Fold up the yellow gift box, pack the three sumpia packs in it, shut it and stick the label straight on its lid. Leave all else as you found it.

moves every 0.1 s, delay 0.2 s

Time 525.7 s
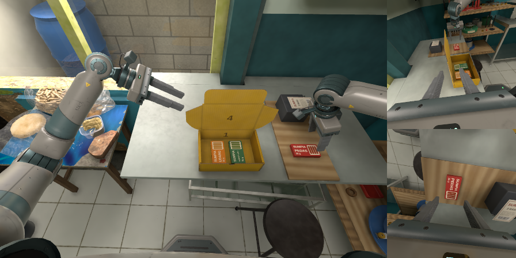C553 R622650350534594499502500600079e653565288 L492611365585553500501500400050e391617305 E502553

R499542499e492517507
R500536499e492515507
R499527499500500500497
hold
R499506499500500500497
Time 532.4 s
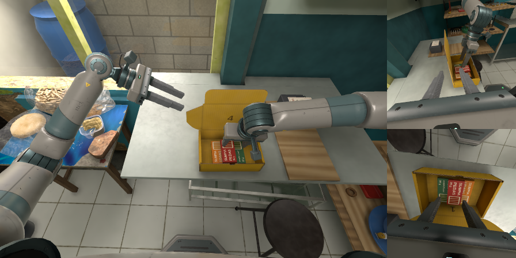C553 R546650347495597526401492510068e634568311 L493611365585553500500500400050e391617305 E502553

R558485485478526522497
R557484486478526521497e544484437
R557484486478526521496
R555483489478526521500
R551483492478526522500
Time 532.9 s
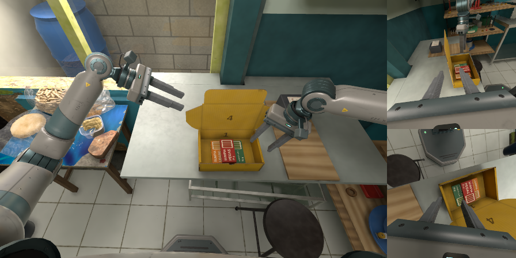C553 R569643341470595502418473550060e655562284 L492611365585553500501500400050e391617305 E502553

R542484501478526522500
R531484511478526522500 L500499500500500499500
R520484522478526522500 L505501502500500493500
R512484530478526521500 L511502504500500487500
R508484535478526521500 L517504505500500482500
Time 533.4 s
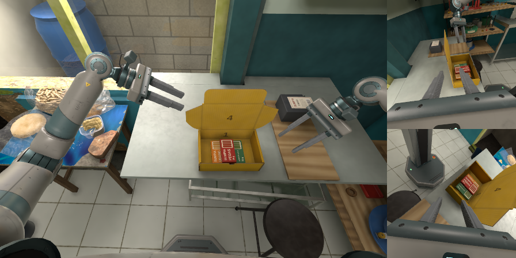C553 R588637341440579491452474584060e661562272 L492611365585553500501500400050e391617305 E502553

R506484540479525521500 L521504505501500481500
R503484551481523519500 L528505504501499483500
R499485564485519516500 L536507503501499486500
R493489574490512510500 L542507502
R487492576 L545509502500500495500
